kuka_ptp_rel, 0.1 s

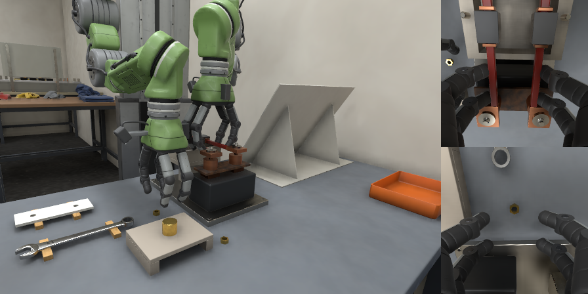R joints -11 -9 33 76 136 124 -45, 458 -124 46, 0 0 -100, -98 -21 0, 54, tips 18 -35 147, 18 35 146, -18 34 147, -18 -35 146. L joints -31 -8 41 80 121 146 74, 419 -5 126, 0 0 -100, -20 98 0, 52, tips 18 34 146, 18 -34 146, -18 -34 146, -18 34 146. Torso joints 819. Base. Camera 948 -262 271, -86 45 -25, 46 89 5

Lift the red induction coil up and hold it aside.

R: GRIP(53.9)
L: PTP_REL {A1 0.01, A2 -0.35, A3 1.34, A4 -0.42, A5 -1.12, A6 1.36, A7 -1.13}
L: GRIP(36.9)
